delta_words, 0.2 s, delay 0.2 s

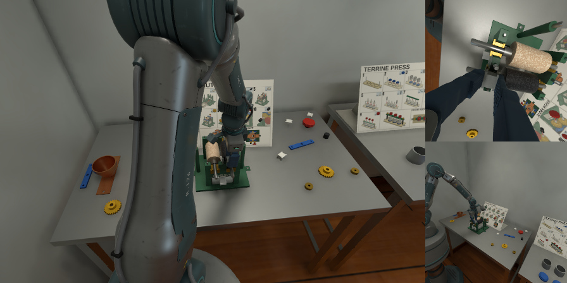R 52 564 542, -1 99 14, -10 -14 99, 24. Base. Camera 713, -1 67 74, 100 2 0

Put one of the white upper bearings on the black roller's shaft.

R left 1 down 6 away 3 tipnear 5 tipright 1 close 24 B500500500
